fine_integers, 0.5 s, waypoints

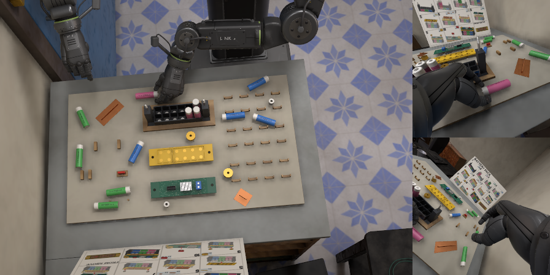R 364 -420 211, 24 4 -97, 96 15 25, 14, tips 13 21 105, 13 58 105, 5 37 63, -8 34 55, -18 33 50. L 356 -276 22, 1 -55 -83, -100 -1 0, 14, tips 13 -21 105, 13 -58 106, 6 -37 63, -8 -33 56, -18 -33 50. Base. Camera 960 -101 1364, -32 -3 -95, 7 100 -6
36383,-41983,21080,19289,22576,2857,1353,1261,2110,10451,1259,5758,10496,508,3688,6265,-805,3402,5538,-1815,3296,5006,35646,-27586,2233,18976,-18801,5732,1355,1308,-2092,10479,1289,-5752,10567,561,-3662,6256,-844,-3341,5558,-1780,-3253,5024,0,0,0

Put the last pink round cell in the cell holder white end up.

36380,-42006,21070,19290,22576,2861,1287,1270,2085,10484,1242,5782,10494,569,3684,6109,-806,3405,5523,-1804,3328,4893,35617,-27601,2120,18983,-18798,5722,0,1226,-2860,10444,1289,-4837,10534,559,-3659,6262,-852,-3346,5559,-1754,-3252,5034,2,-5,-2
